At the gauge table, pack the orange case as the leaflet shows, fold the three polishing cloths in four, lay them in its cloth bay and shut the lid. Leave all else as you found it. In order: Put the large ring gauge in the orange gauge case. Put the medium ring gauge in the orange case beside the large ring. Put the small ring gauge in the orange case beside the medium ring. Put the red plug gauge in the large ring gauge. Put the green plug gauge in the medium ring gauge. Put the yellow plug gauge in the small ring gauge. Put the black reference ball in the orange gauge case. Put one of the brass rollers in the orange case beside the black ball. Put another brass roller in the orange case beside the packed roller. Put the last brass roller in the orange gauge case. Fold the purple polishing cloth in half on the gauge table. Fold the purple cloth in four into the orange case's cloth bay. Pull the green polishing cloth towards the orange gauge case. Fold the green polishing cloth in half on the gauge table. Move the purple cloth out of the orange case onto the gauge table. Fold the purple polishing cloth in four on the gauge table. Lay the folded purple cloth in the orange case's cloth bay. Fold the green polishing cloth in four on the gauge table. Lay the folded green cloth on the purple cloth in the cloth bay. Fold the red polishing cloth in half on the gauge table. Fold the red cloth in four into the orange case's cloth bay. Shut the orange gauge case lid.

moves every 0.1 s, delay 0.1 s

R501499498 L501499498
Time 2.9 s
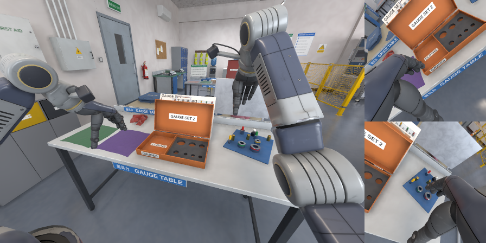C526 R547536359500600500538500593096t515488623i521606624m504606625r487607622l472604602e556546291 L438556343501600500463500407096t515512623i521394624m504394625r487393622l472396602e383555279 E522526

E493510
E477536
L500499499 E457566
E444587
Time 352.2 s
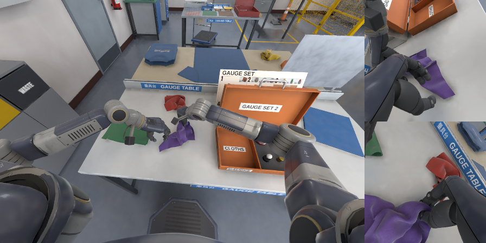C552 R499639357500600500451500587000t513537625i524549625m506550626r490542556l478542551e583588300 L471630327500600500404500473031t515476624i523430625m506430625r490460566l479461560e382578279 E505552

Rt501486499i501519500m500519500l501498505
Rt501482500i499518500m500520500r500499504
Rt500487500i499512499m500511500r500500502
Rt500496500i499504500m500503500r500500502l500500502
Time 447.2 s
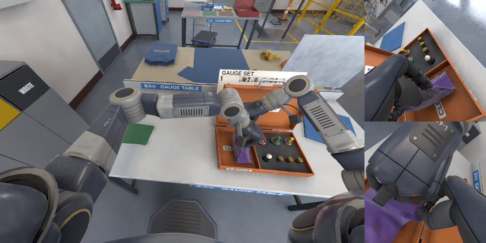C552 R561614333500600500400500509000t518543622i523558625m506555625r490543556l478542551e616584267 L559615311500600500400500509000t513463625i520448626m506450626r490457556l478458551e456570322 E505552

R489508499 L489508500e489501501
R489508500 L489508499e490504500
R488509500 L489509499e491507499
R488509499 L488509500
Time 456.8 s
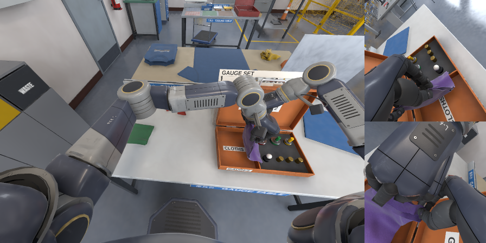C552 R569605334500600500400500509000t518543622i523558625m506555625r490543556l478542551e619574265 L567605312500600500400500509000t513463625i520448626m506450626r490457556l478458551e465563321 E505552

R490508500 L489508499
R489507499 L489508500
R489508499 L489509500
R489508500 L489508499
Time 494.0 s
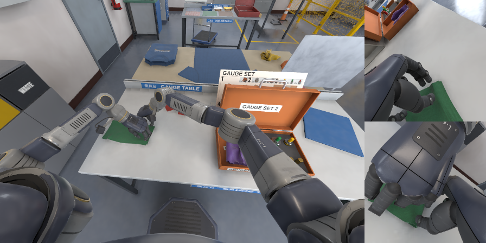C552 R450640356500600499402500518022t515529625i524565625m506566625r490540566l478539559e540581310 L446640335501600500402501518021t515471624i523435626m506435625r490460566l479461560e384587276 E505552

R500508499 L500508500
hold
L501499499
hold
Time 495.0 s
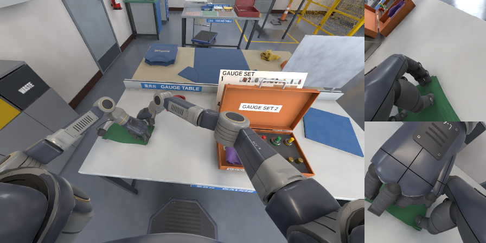C552 R449645356499600500402499518022t515529625i524565625m506566625r490540566l478539559e537583309 L445645335500600500402500518021t515471624i523435626m506435625r490460566l479461560e385589276 E505552

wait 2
R501501498 L501501499
R502503498 L501503499
R502503499 L501505499
R502502499 L501504499
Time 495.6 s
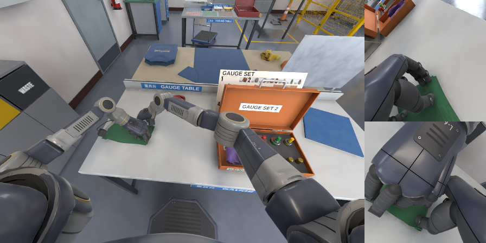C552 R449645356499600500402499518022t515529625i524565625m506566625r490540566l478539559e537583308 L446645335500600500402500518021t515471624i523435626m506435625r490460566l479461560e385589276 E505552

L501503499
R501500498 L500503499
R501501499 L500504499i500499500
R500502499
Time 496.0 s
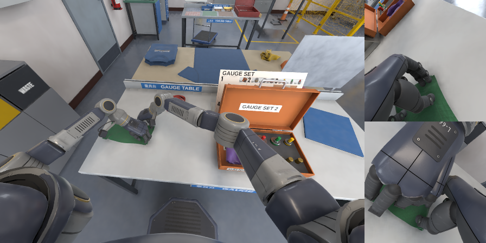C552 R449646356499600500402499518022t515529625i524565625m506566625r490540566l478539559e537583308 L446647335500600500402500518021t515471624i523436626m506435625r490460566l479461560e385590276 E505552

R500502499 L500503499
hold
R501502499
R501503499 Li501498500
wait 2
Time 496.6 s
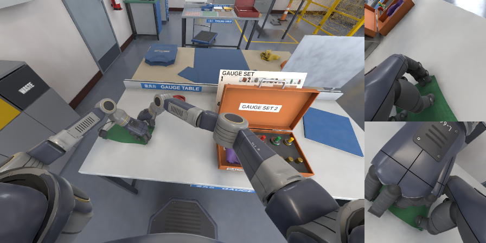C552 R449647356500600500402500518022t515528624i524565625m506566625r490540566l478539559e536584309 L445647336500600500402500518021t515472624i524435625m506435625r490460566l479461560e385590276 E505552

Rt500505500i500495500m500495500 Lt500495500i500503500m500504500
hold
Rt500506500i500495500m500495500 L500502499i500504500m500505500
Rt500505500i500494500m500494500 Lt500495500i500504500m500505500
Rt500505500i500494500m500495500 L500503499t500495500
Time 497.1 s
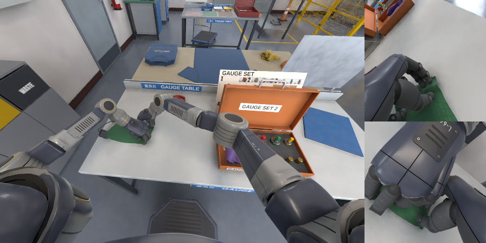C552 R449646356500600500402500518013t515532625i524560626m506561626r490540566l478539559e536583309 L445647336500600500402500518014t515468625i524438625m506439625r490460566l479461560e385590276 E505552

Rt500505500i499494500m500494500 Li500504500m500505500
Rt500506500i499494500m500494500 Li500504500m500505500
R502503499i500494499m500494499 L501503499t501499499i500504500m500505500
Rt500502499i500493499m500493499 Li500504500m500505500
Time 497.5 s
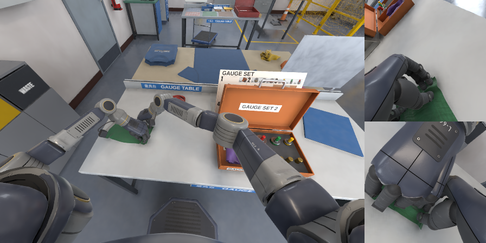C552 R449646356499600500402499518004t514535625i524554626m506555626r490540566l478539559e536583309 L445647336500600501402500518007t514466625i524443625m506445625r490460566l479461560e385590276 E505552

Ri500494499m500493499 Li500505500m500505500
Li500505500m500505500
Rt501509498i499499499m500498498 Lt500499500i500505500m500505500
Rt502518495i498496498m499496496r500500498l501501498 Li500505500
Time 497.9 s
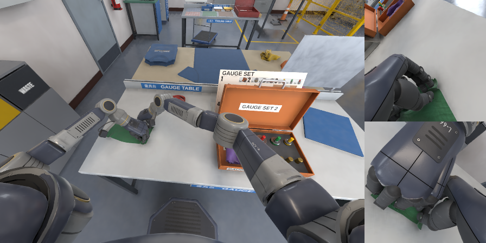C552 R449646356499600500402499518000t514535625i524548625m506549626r490540566l478539559e536584309 L446647336500600500402500518002t515466624i524448625m506451625r490460566l479461560e385590276 E505552

Rt503526490i497492496m499492494r500500497 Li500505499
Rt503525490m499490494l501501497 Lt501491498i498504499m500504498r500500499l500500499
Rr500500497 L499503499t502481494i497507497m499508495r500500497l501500497
R502504499r500500497l500500498 Lt503474491i496509496m498512494
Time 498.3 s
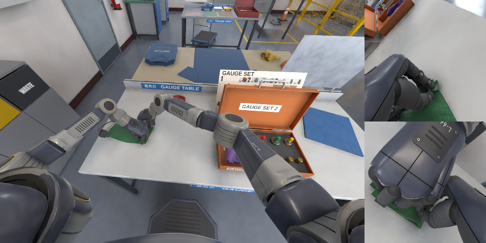C552 R449646356499600500402499518000t515542624i524547624m508552625r490540563l479540557e536584309 L446647336500600501402500518000t514466624i523452625m507452625r490460565l479461559e385590276 E505552

R502504499l500500498 Lr500500497
Rr500500497l500500498 Lr500500497l501500497
Rl500501498 L500504499i498510495
Rr500501497l500501498 Lt503475490m497512493r500500497
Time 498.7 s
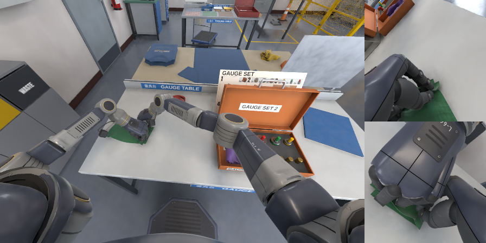C552 R449646356499600500402499518000t515542624i524547624m508551625r490540560l479540554e536584309 L445647336500600501402500518000t514465625i522452625m507452626r490460562l479461556e385590276 E505552

Rl500501498 Lr500500497l500500498
Rr500501498l500501498 L500503498i498510496l500500498
Lr500499497l500499498
Rr499501499l500501499
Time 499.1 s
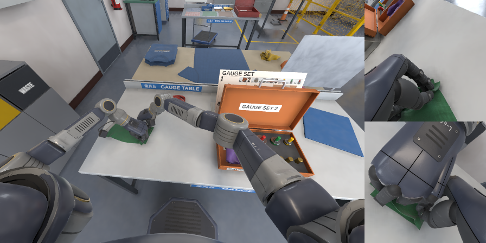C552 R449646356499600500402499518000t515542624i524547624m508551625r490541557l478541552e536584309 L445647336500600501402500518000t515465625i523453625m508452626r490460559l479461553e385590276 E505552

R502503499r499501499 Lt503474490l500499499
Rl500500499 Lr499499499l500499499
Rr500501499
R502504499 Lr499499499l500499499
Rr500501499 Lr500498499
hold
hold
L500504498
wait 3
R502500499500500499500 L499500498
R502497499 L499497498
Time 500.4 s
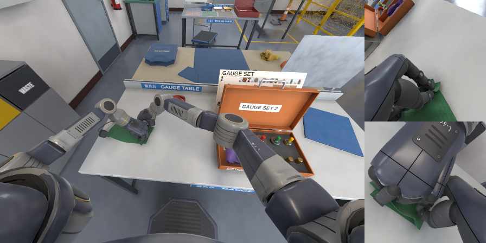C552 R448646356499600500402499518000t515542624i524547624m508551625r490543556l478542551e536584309 L446647336500600501402500518000t515466625i524454624m508452626r490457556l478459551e385590276 E505552

R502492499500500499500 L499492499499500500500
R501488499500500499500 L499487499499500500500
R500485499 L499485499
R500485499 L498486499
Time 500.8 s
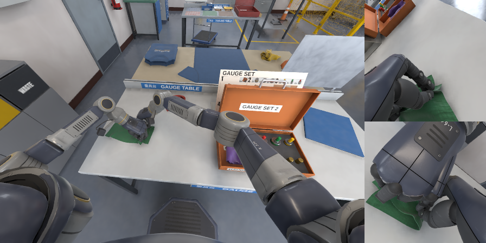C552 R449644356501600500402501518000t515542623i524547624m508551625r490543556l478542551e537582309 L445644335500600500402500518000t515464625i524454624m508453626r490457556l478459551e385589276 E505552

R500486499 L497487499
R498487499 L497486499
R497487500 L498486500
R497487500 L498487500e497491503
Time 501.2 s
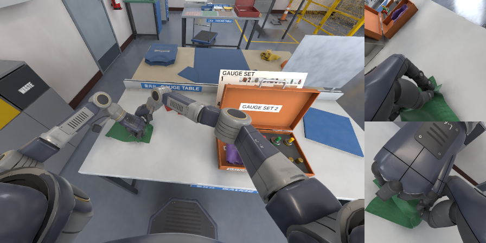C552 R448638356501600500402501518000t515543623i524547624m508551625r490543556l478542551e537579310 L443638335500600500402500518000t515464625i524454624m508453626r490457556l478459551e384587276 E505552

R498488499 L498488499
R498489499 L498490499
R498492499 L498492500
R499495499 L498494500
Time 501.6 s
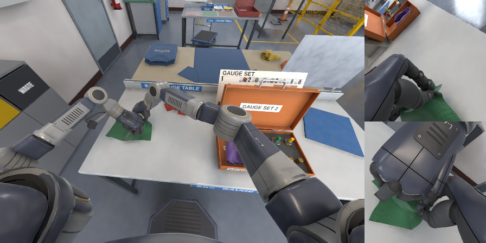C552 R447632357501600500402501518000t515543623i524547624m508551625r490543556l478542551e536577310 L442632336500600500402500518000t515464625i524454624m508453626r490457556l478459551e383584276 E505552

R500497499
hold
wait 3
L501500498
R503499498
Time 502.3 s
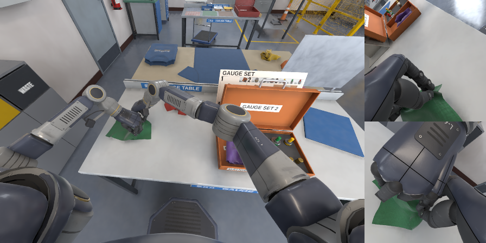C552 R446631357501600500402501518000t515543623i524547624m508551625r490543556l478542551e535576310 L442631336500600499402500518000t515464625i524454624m508453626r490457556l478459551e382583276 E505552

hold
hold
hold
hold
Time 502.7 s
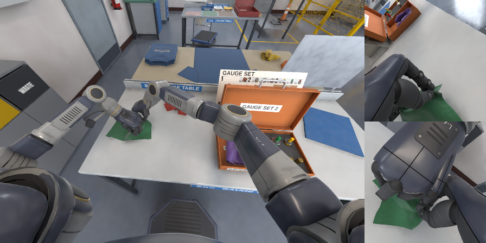C552 R447631357501600500402501518000t515543623i524547624m508551625r490543556l478542551e536576310 L442631336500600499402500518000t515464625i524454624m508453626r490457556l478459551e382583276 E505552

R502502499 L502502499
R503505500 L504504499
R504507500 L506506500
R505509500 L506508501
R506509500 L506509500
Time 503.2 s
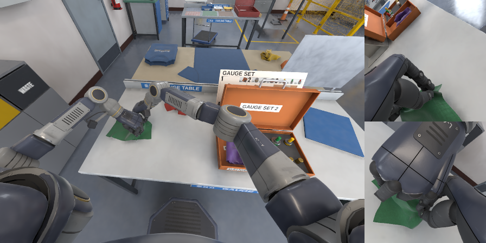C552 R447633357501600500402501518000t515543623i524547624m508551625r490543556l478542551e536577310 L443633336500600499402500518000t515464625i524454624m508453626r490457556l478459551e383584277 E505552

R506509500 L507508500
R506509501e502502499 L507508501
R506509501500501501500 L506509501
R507508501 L506509501
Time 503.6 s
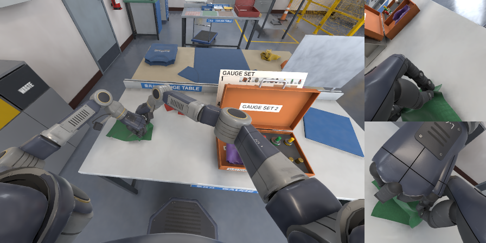C552 R450638358501600500402501518000t515543623i524547624m508551625r490543556l478542551e538580310 L446638337500600499402500518000t515464625i524454624m508453626r490457556l478459551e385587278 E505552

R507508500500501500500 L506508501500501501500
R507507500501502500500 L506507500
R506506500 L505507500501502500500e503500505
R505504499500501500500 L504505501
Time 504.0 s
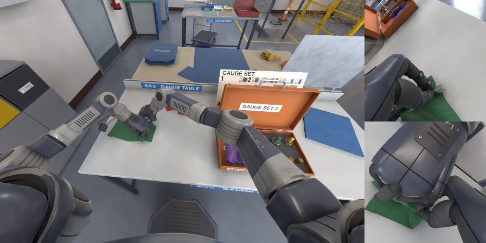C552 R452642358500600500402500520000t515543623i524547624m508551625r490543556l478542551e540581309 L448641337499600499402500519000t515464625i524454624m508453626r490457556l478459551e386588279 E505552

R504502499 L502503500500501500500
R503501499500501500500
L501499499
hold
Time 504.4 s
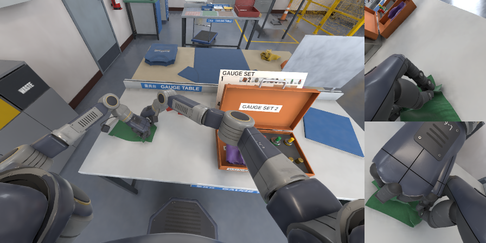C552 R453643359500600500402500522000t515543623i524547624m508551625r490543556l478542551e541582309 L449643338500600499402500521000t515464625i524454624m508453626r490457556l478459551e387588281 E505552

L501499499
R500498499 L501499499
R501496499 L502497499
R502493499 L502493499
R504491500 L503491500
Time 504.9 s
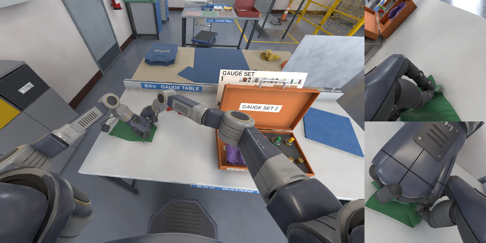C552 R453643359500600500402500522000t515543623i524547624m508551625r490543556l478542551e541582310 L449643338500600499402500521000t515464625i524454624m508453626r490457556l478459551e387588281 E505552

R504490501 L504490500
R504491502 L505491501
R505492502 L505493503
R505494505 L505495505
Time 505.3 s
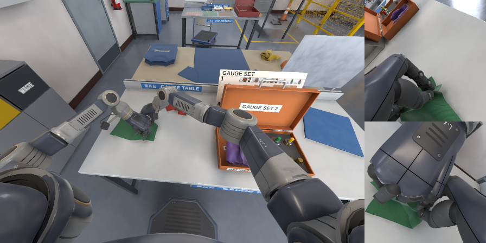C552 R454639359500600500402500522000t515543623i524547624m508551625r490543556l478542551e542581310 L450639338500600500402500521000t515464625i524454624m508453626r490457556l478459551e387587282 E505552

R505497507 L505497507501500500500
R505498506 L504498507
R504499505 L503499505
R501502502 L501502502
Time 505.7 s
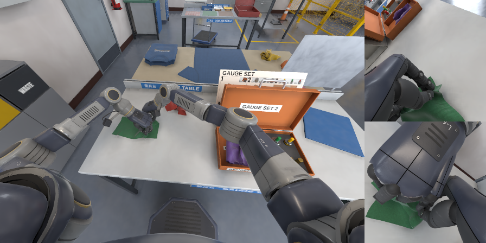C552 R457638363500600500402500522000t515543623i524547624m508551625r490543556l478542551e541580310 L452638342500600500402500521000t515464625i524454624m508453626r490457556l478459551e389586285 E505552

R499506499 L499506500
R497509498 L497509498
R496509498 L496509497
R497507497 L497508497e500501499
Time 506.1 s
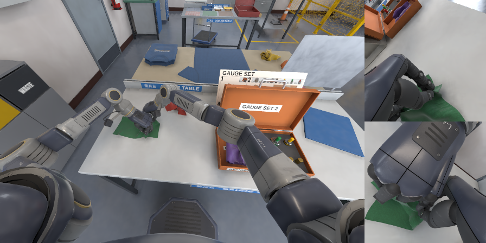C552 R456640363500600500402500522000t515543623i524547624m508551625r490543556l478542551e540581310 L451640342500600500402500521000t515464625i524454624m508453626r490457556l478459551e389587285 E505552

R498505497 L497506498
R498504497 L497503498
R499502497 L499502497
R500501498
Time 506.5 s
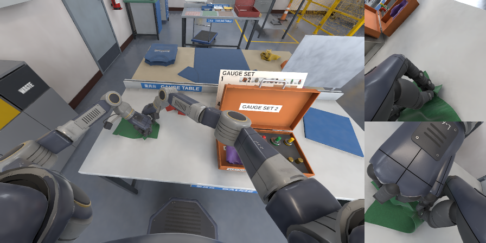C552 R454643363500600500402500522000t515543623i524547624m508551625r490543556l478542551e538582309 L450644342500600500402500521000t515464625i524454624m508453626r490457556l478459551e388588284 E505552

hold
hold
L500499499
L501499499
R504498499500499499500 L503498499499500498500
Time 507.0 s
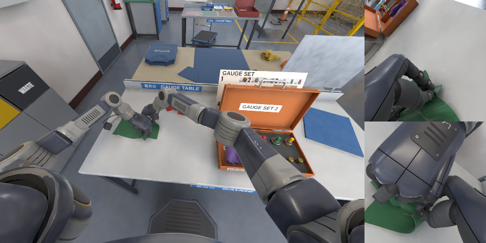C552 R454644363500600500402500522000t515543623i524547624m508551625r490543556l478542551e537582309 L449644341500600500402500521000t515464625i524454624m508453626r490457556l478459551e388588283 E505552

R507497499500499497500 L506498499499500497500
R511497499500500495500 L509498499499500495500
R513498499499500494500 L511498499499501494500
R513499499499500494500 L511499499499500494500
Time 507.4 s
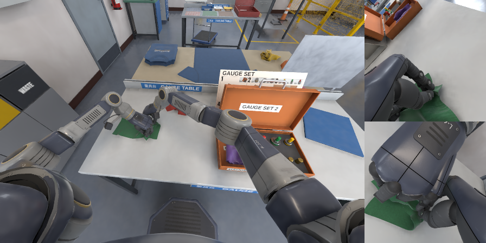C552 R457643363506600499402506521000t515543623i524547624m508551625r490543556l478542551e538581309 L452643341506600499402506521000t515464625i524454624m508453626r490457556l478459551e389590284 E505552

R512499499499500494500 L511499499499499494500
R511499499498499493500 L511499499499500493500
R511500498498499493500 L512500498498500493500
R511500498499499493500 L512501498498499493500
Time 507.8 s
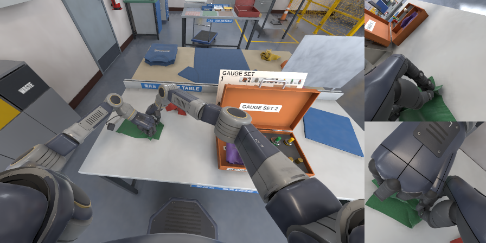C552 R462643363516599497403516520000t515543623i524547624m508551625r490543556l478542551e537579310 L457643341516599497404516521000t515464625i524454624m508453626r490457556l478459551e391593284 E505552

R512499498499499494500e497492502 L512500498499499494500e504506500
R512499497499500495500 L513500497499499495500e503504501
R513500497499500496500 L513500497499499495500
R513501497499499496500 L513500497500499496500
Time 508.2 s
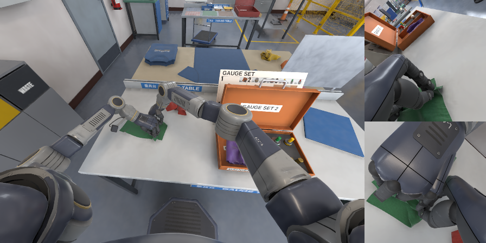C552 R467643362524597495405525519000t515543623i524547624m508551625r490543556l478542551e537576311 L463644341525597495405525519000t515464625i524454624m508453626r490457556l478459551e393596283 E505552

R513500497499499496500 L513500497500500497500
R513500496 L513500497499500497500
R513500497500500498500 L513500497499499497500
R514500497500500497500 L514500497500499498500
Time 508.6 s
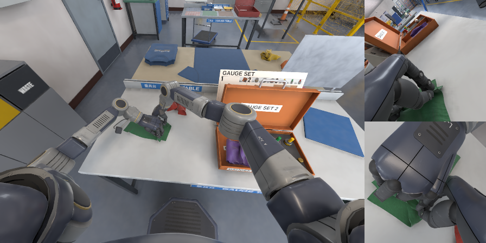C552 R473644361529596495406529518000t515543623i524547624m508551625r490543556l478542551e540576311 L469644340530595494407530518000t515464625i524454624m507453626r490457556l478459551e395599283 E505552

R514499496500499497500 L514500496500500498500
R515500496 L514500496500500498500
R514501496499500499500 L514500497500499498500e503501503
R513500497499500499500 L513500497
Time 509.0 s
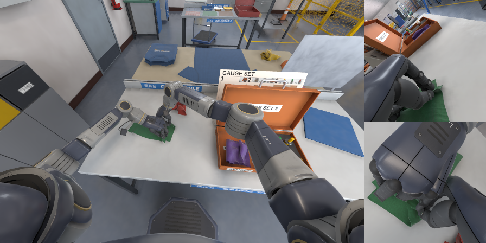C552 R479644360532595495407533517000t515543623i524547624m508551625r490543556l478542551e545576312 L475644339533594494407533518000t515464625i524454624m507453626r490457556l478459551e397601283 E505552

R511500497 L511500497
R509500497500500499500 L509500497
R507499498 L507500498
L504499498
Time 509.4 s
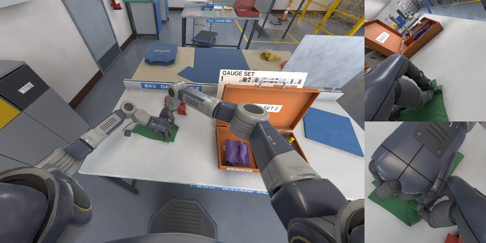C552 R483644359534594494407534517000t515543623i524547624m508551625r490543556l478542551e549577312 L479644338533594494408534517000t515464625i524454624m507453626r490457556l478459551e398602284 E505552

hold
hold
hold
Rm497490495 Lm497511493
Rt501509496i499500499m498498497r500499502l500499501 Lt502485495i499499500m499501497r500501502l500501501
